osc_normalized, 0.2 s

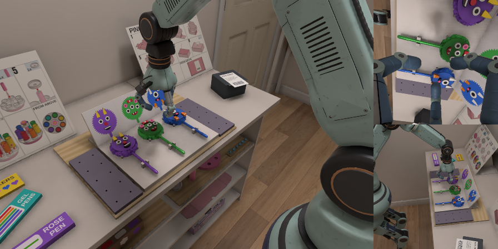R 488 -85 154, 0 0 -100, 93 -38 0, 49, tips 0 -33 134, 28 16 133, -28 16 134. Base. Camera 60 393 606, 44 -65 -62, -80 -59 4

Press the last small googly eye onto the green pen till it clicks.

[-0.243, 0.031, 0.006, 0.000, 0.000, 0.000, 0.29, 0.000, 0.000, 0.000, 0.000, 0.000, 0.000, 0.000, 0.000, 0.000, 0.000, 0.000, 0.000]
